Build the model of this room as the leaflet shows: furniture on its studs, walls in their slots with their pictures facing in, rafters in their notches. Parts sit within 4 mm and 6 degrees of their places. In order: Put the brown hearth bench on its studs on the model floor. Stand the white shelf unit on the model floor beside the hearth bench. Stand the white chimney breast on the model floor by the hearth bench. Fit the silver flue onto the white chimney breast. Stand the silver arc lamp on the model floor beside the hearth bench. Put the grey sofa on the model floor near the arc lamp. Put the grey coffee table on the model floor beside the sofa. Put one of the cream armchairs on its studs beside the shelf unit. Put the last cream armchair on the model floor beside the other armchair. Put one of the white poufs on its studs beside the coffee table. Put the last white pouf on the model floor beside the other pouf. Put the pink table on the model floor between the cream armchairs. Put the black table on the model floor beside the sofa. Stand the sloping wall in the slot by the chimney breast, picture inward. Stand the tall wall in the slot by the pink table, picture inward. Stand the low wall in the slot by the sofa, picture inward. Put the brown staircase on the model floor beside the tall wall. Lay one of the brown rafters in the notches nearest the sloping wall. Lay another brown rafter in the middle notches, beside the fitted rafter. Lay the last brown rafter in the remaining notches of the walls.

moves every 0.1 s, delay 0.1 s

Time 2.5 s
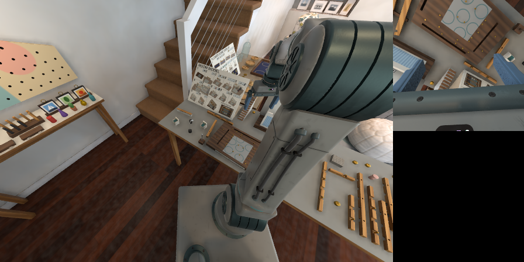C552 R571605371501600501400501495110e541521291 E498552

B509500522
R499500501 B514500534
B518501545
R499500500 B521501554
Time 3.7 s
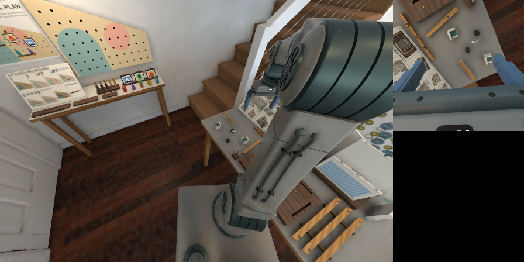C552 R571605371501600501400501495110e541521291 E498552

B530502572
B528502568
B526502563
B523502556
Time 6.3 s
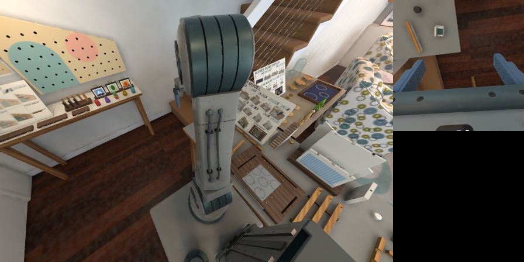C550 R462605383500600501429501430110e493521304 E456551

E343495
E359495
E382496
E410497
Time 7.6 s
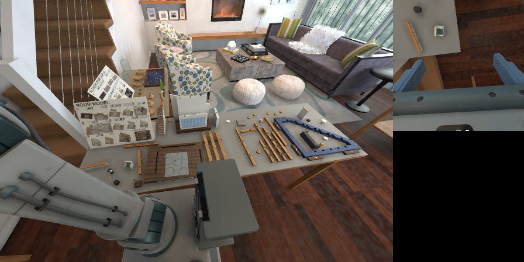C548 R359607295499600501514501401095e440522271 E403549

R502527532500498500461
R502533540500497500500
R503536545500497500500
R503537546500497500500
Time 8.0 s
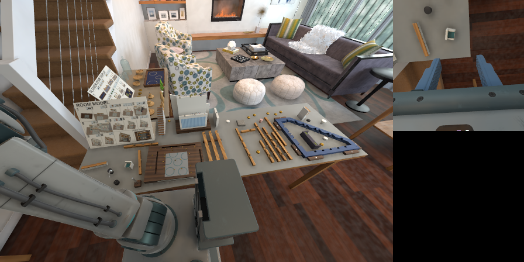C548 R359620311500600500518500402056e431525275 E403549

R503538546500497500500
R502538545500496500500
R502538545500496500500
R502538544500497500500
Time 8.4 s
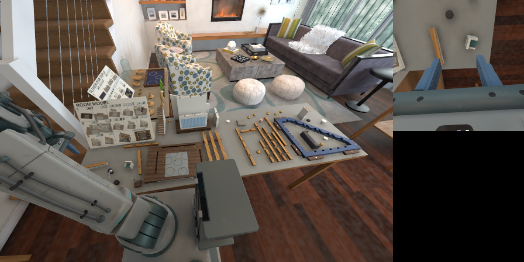C548 R360636331500600500523500403056e419531285 E403549

R503540541500497500500
R502539536501497501500
R501533526501498501500
R501525514
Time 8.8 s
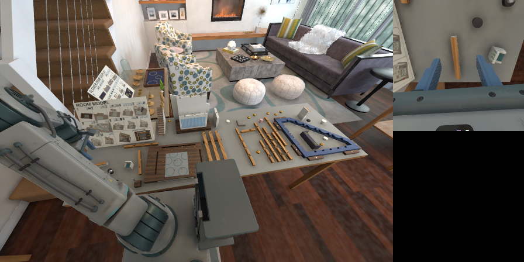C548 R361653346500600500527500404056e410540296 E403549

R501514505
hold
R500499500
hold
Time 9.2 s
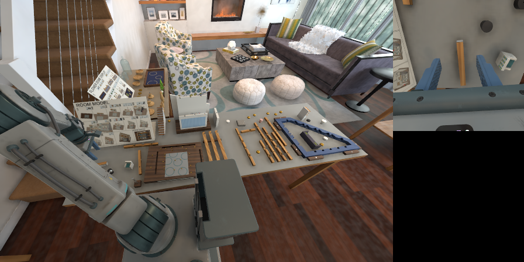C548 R361656348500600500527500404056e409542298 E403549

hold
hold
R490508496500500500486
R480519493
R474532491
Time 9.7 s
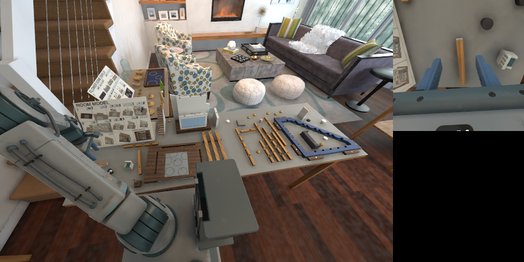C548 R357660346500600500527500404042e405544299 E403549

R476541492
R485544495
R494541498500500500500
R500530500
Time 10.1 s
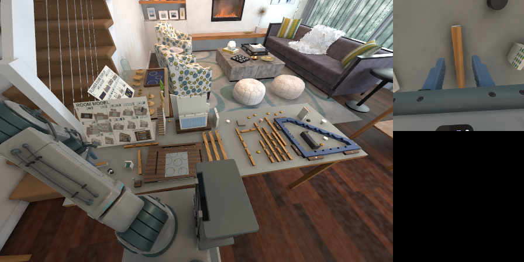C548 R350678344500600500527500404042e396555302 E403549

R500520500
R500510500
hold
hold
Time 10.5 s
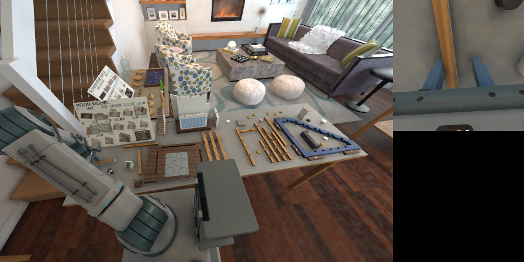C548 R350683344500600500527500404042e394559304 E403549

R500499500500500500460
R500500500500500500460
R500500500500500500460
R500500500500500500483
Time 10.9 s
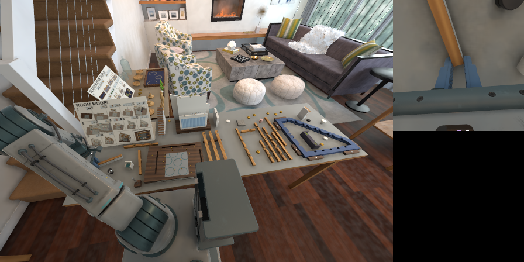C548 R350683344500600500527500404015e394559304 E403549

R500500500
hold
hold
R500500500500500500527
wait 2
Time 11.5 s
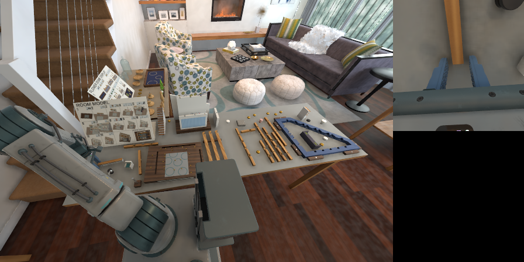C548 R350683344500600500527500404042e394559304 E403549

hold
R500495500
R500486500
R500472500
R500458500
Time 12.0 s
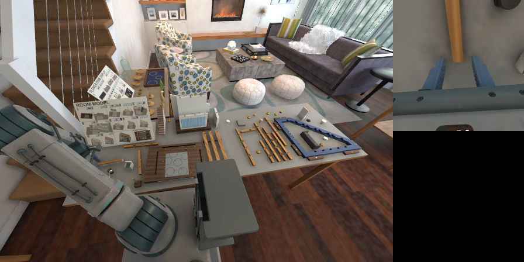C548 R350679344500600500527500404042e396555302 E403549

R505450501
R514449504
R523461507500500500514
R527481509
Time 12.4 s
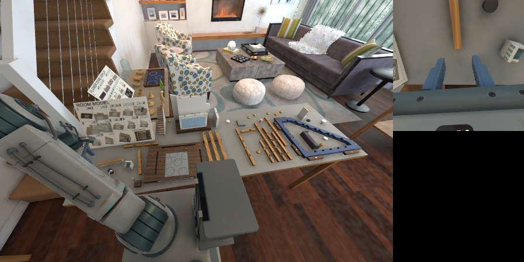C548 R354659345500600500527500404042e406543298 E403549

R522496508
R510501504
R502500501
hold
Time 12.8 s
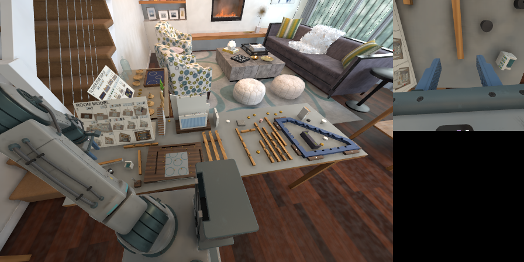C548 R361656347500600500527500404056e409541299 E403549

hold
hold
hold
R510501502
R522501505
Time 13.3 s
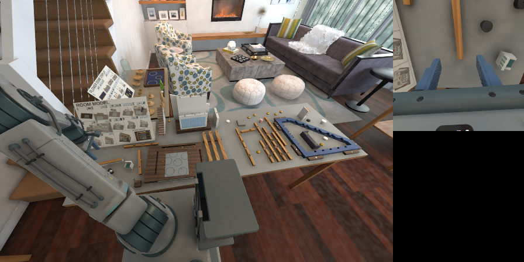C548 R363656348500600500527500404056e410541299 E403549

R533501508
R538502509
R533502507
R524502505
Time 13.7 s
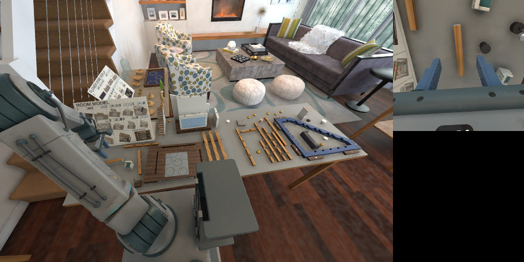C548 R377657351500600500527500404056e417538301 E403549

R512501503
R504500501
hold
hold
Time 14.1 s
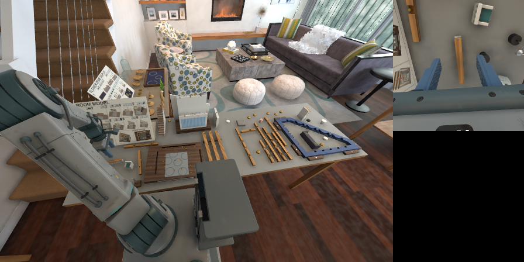C548 R380657352500600500527500404056e418537301 E403549

R492509498500500500486e489506500
R484519496
R479533495
R482541496
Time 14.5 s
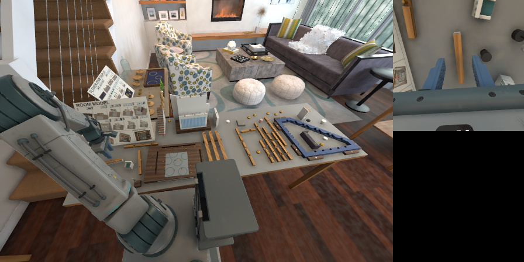C548 R375665351500600500527500404042e412542303 E403549

R490542498
R497537499500500500500
R500528500
R500519500
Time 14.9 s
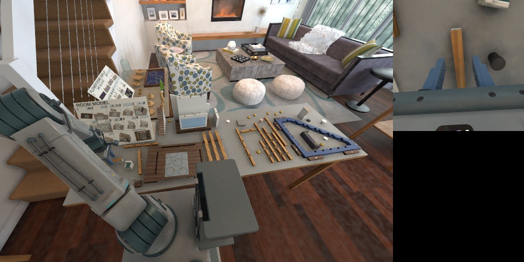C548 R372681350500600500527500404042e404551309 E403549

R500509500500500500500
hold
hold
R500500500500500500460
R500500500500500500460
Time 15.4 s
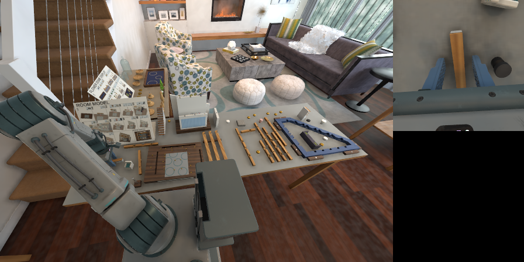C548 R372683350500600500527500404042e403553310 E403549

R500500500500500500467
hold
hold
hold
R501491500
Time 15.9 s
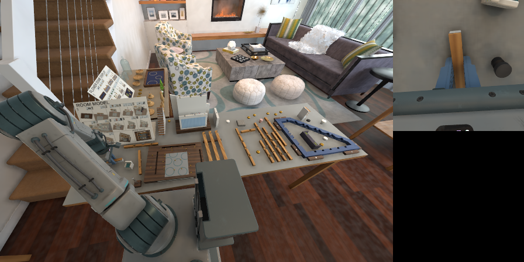C548 R372683350500600500527500404015e403553310 E403549

R501480500
R503465500500503500500
R508454502500508500500
R518452504500518500500
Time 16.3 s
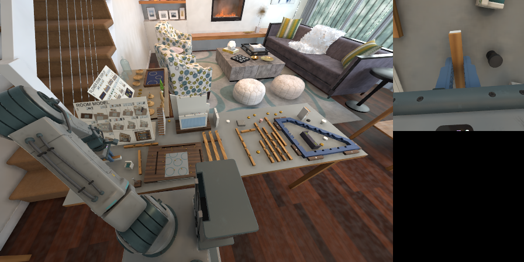C548 R374670351500600500522500402015e409545305 E403549

R527458505500527499500
R533473506500533499500
R536488507500536500500
R537498508500537500500
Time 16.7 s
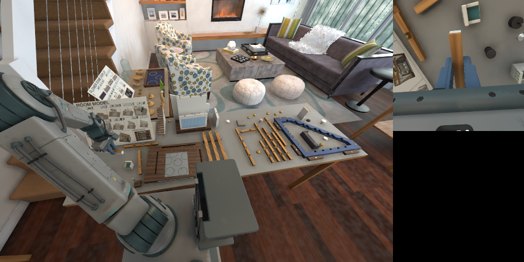C548 R387657353500600500476500403015e417536299 E403549

R537502508500537499500
R536503507500536499500
R536503507500536500500
R537503507500537500500e502500502
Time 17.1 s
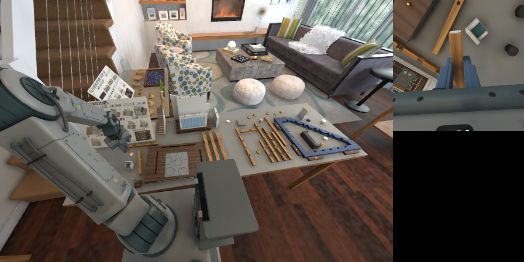C548 R403658357500600500429500430015e420535299 E403549

R537503507500537499500
R536503507500536499500
R536503508500536500500
R537503508500536500500
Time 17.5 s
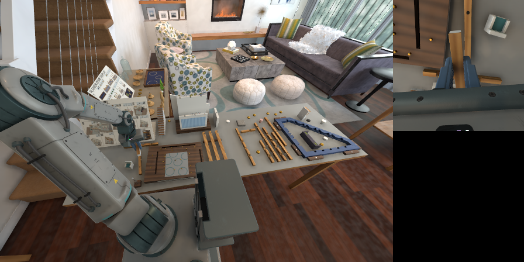C548 R418660360500600500403500477015e421536301 E403549

R537503507500536499500
R536503507500536499500
R536503507500536500500
R537503507500536500500
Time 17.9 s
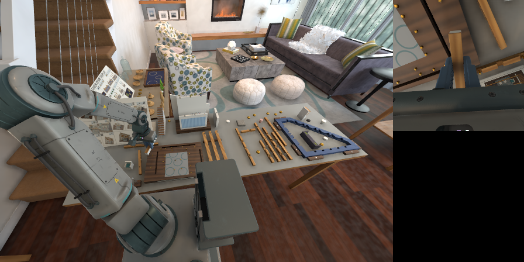C548 R434661364500600499405500530015e422537306 E403549

R537503507500537499500
R536503508501537499500
R536503508501536499500
R537503508500536500500e499512519
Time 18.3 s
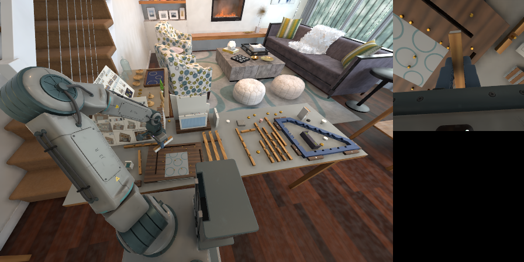C548 R450662367500600500435500576015e422541312 E403549

R536504508500536500500e499514520
R533506507500533500500e501514520
R529507505500528500500
R519510504500519500500
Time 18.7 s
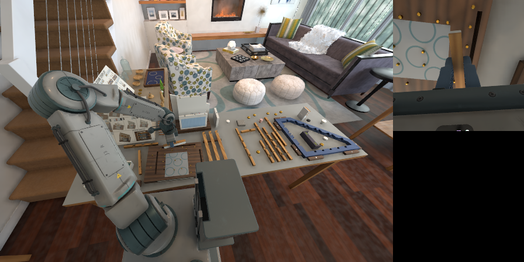C548 R464665370500600500478500598015e422547321 E403549

R510512502500510499500
R504508500
R501503500
hold
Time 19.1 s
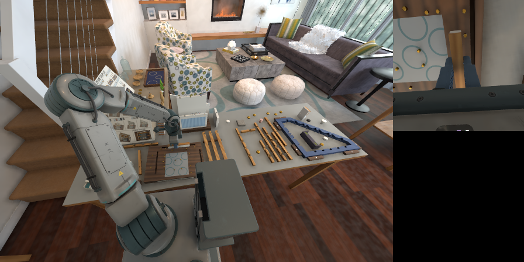C548 R467668371501600500487500599015e422549324 E403549

R500500500500500500500
R500501499
R498508498501501500500
R497515497
R498512498
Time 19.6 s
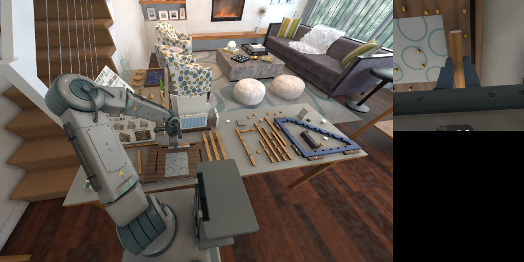C548 R466671370500600500488500599015e422551326 E403549

hold
hold
hold
hold
R500502500
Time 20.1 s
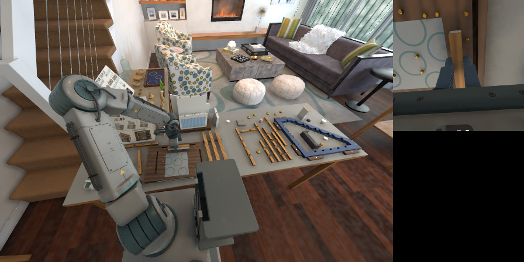C548 R466673370500600500487500599015e423551326 E403549

R499504500
R499505500
R500505500
R501505500
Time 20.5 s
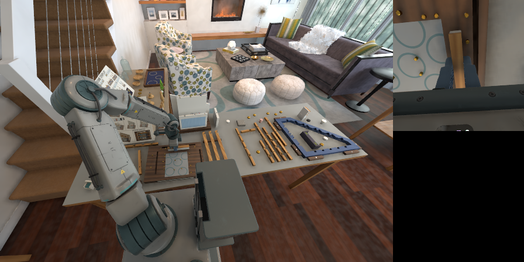C548 R466675370500600500487500599015e423552327 E403549

R501505500
R500505500
R499506500
hold
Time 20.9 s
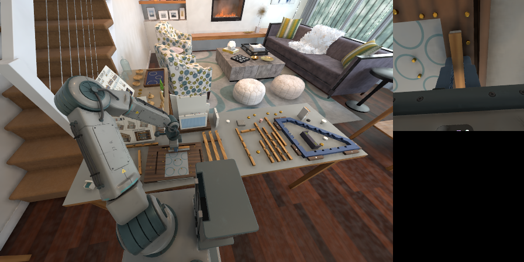C548 R466677370500600500488500599015e423553329 E403549

R499502500
hold
hold
R500500500
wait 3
R500500500500500500522
hold
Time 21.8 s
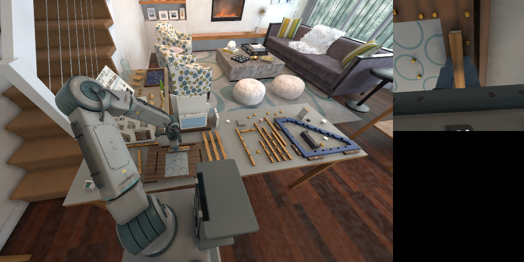C548 R466677370500600500488500599033e423553329 E403549

hold
hold
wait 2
R500493500
R500484500
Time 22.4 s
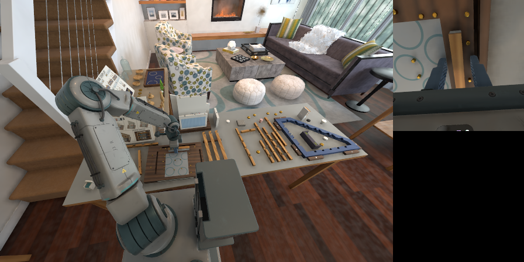C548 R466676370500600500488500599037e423553328 E403549

R504470499
R511462497
R529469491
R547483486
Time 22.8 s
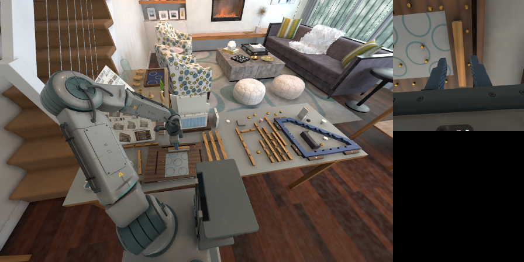C548 R472663369500600501488499599037e426545322 E403549

R557500484
R555511485
R542517488
R527516492
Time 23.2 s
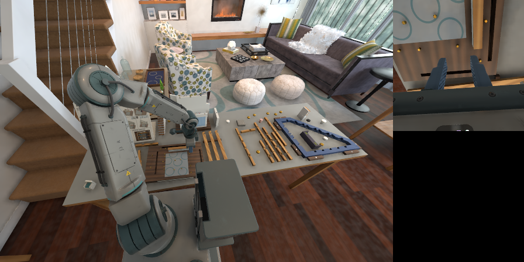C548 R494665362500600500488500599037e440546329 E403549

R513510496
hold
R500500500
hold
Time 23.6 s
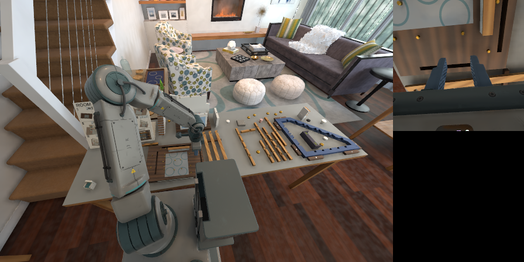C548 R498668361500600500488500599037e443547331 E403549

hold
B497500500
B492500500
B486500500
B480500500
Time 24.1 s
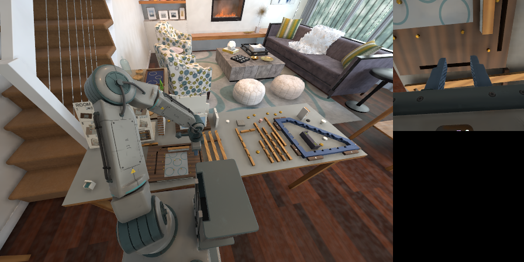C548 R498668361501600500488500599037e444547331 E403549

B475500500
B469500500
B464500500
B459500500
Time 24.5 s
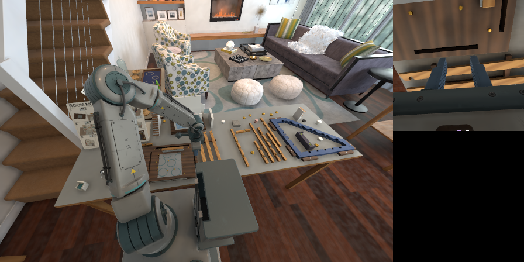C548 R498668361501600500488500599037e445547331 E403549

B454500500
B449500500
B445500500
B442500500
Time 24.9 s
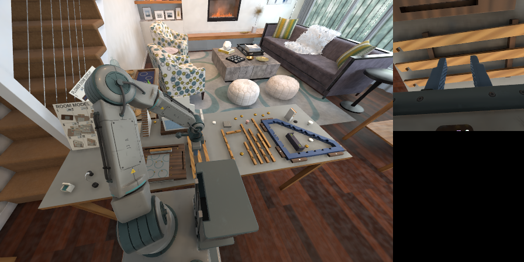C548 R498668361501600500488500599037e446547332 E403549

B438500500
B435500499
B432500499
B430500500
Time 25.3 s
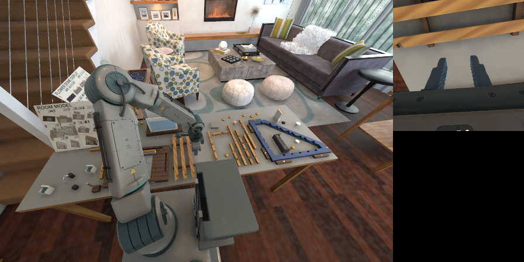C548 R498668361501600500488500599037e447547332 E403549

B428500500
B426500500
B425500500
B424500500
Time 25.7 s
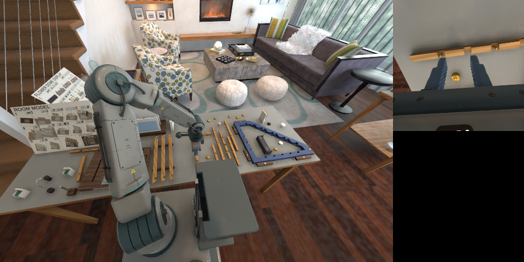C548 R498668361501600500488500599037e447547332 E403549

B424500500
B425500500
B426500500
B427500500
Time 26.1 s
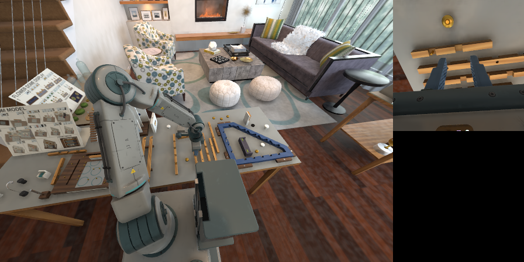C548 R498668361500600500488500599037e447547332 E403549

B428500500
B430500500
B433500499
B436500499
